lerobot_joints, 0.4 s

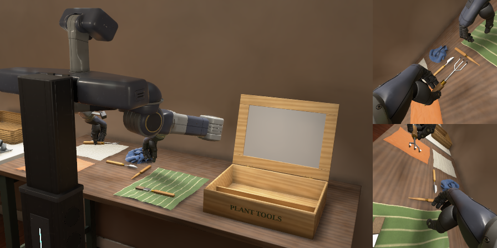R joints 20 75 -93 76 84 -47 -12, 524 43 927, 0 -1 -100, 40 92 -1, 38, tips 15 20 125, 21 73 126, 4 73 125, -13 74 122, -28 75 109. L joints -55 93 100 129 -49 -67 -89, 414 258 1003, 0 14 -99, -100 1 0, 12, tips 15 -33 125, 20 -60 125, 4 -59 125, -12 -53 121, -28 -56 109. Torso joints 620. Base. Camera -922 -873 1538, 86 44 -25, 46 -89 2
{"right_j1.pos": 19.9, "right_j2.pos": 75.4, "right_j3.pos": -93.4, "right_j4.pos": 76.3, "right_j5.pos": 83.5, "right_j6.pos": -47.4, "right_j7.pos": -11.9, "right_grip.pos": 39, "right_thumb_x.pos": 15.2, "right_thumb_y.pos": 20.4, "right_thumb_z.pos": 124.7, "right_index_x.pos": 21.4, "right_index_y.pos": 72.8, "right_index_z.pos": 125.7, "right_middle_x.pos": 4.2, "right_middle_y.pos": 73.2, "right_middle_z.pos": 125.4, "right_ring_x.pos": -12.7, "right_ring_y.pos": 73.5, "right_ring_z.pos": 121.6, "right_little_x.pos": -27.5, "right_little_y.pos": 75.2, "right_little_z.pos": 109.1, "left_j1.pos": -54.6, "left_j2.pos": 93.0, "left_j3.pos": 100.1, "left_j4.pos": 129.2, "left_j5.pos": -48.6, "left_j6.pos": -66.9, "left_j7.pos": -88.6, "left_grip.pos": 12, "left_thumb_x.pos": 14.6, "left_thumb_y.pos": -32.7, "left_thumb_z.pos": 124.5, "left_index_x.pos": 20.5, "left_index_y.pos": -60.4, "left_index_z.pos": 125.5, "left_middle_x.pos": 4.0, "left_middle_y.pos": -58.7, "left_middle_z.pos": 125.0, "left_ring_x.pos": -12.0, "left_ring_y.pos": -53.4, "left_ring_z.pos": 121.5, "left_little_x.pos": -28.0, "left_little_y.pos": -55.7, "left_little_z.pos": 109.2, "t1.pos": 620.4, "forward.pos": 0.0, "left.pos": 0.0, "turn_left.pos": 0.0}

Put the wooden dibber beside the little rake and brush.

{"right_j1.pos": 5.0, "right_j2.pos": 72.5, "right_j3.pos": -84.2, "right_j4.pos": 51.7, "right_j5.pos": 97.8, "right_j6.pos": -55.3, "right_j7.pos": -45.6, "right_grip.pos": 39, "right_thumb_x.pos": 15.3, "right_thumb_y.pos": 20.3, "right_thumb_z.pos": 124.7, "right_index_x.pos": 21.4, "right_index_y.pos": 72.9, "right_index_z.pos": 125.6, "right_middle_x.pos": 4.3, "right_middle_y.pos": 72.6, "right_middle_z.pos": 125.3, "right_ring_x.pos": -12.7, "right_ring_y.pos": 73.6, "right_ring_z.pos": 121.6, "right_little_x.pos": -27.6, "right_little_y.pos": 75.3, "right_little_z.pos": 109.1, "left_j1.pos": -54.6, "left_j2.pos": 93.0, "left_j3.pos": 100.1, "left_j4.pos": 129.3, "left_j5.pos": -48.7, "left_j6.pos": -67.0, "left_j7.pos": -88.7, "left_grip.pos": 0, "left_thumb_x.pos": 14.2, "left_thumb_y.pos": -50.5, "left_thumb_z.pos": 118.6, "left_index_x.pos": 20.4, "left_index_y.pos": -51.4, "left_index_z.pos": 122.7, "left_middle_x.pos": 4.7, "left_middle_y.pos": -51.0, "left_middle_z.pos": 121.3, "left_ring_x.pos": -12.4, "left_ring_y.pos": -52.8, "left_ring_z.pos": 121.2, "left_little_x.pos": -27.9, "left_little_y.pos": -56.0, "left_little_z.pos": 109.2, "t1.pos": 620.5, "forward.pos": 0.0, "left.pos": 0.2, "turn_left.pos": 0.0}
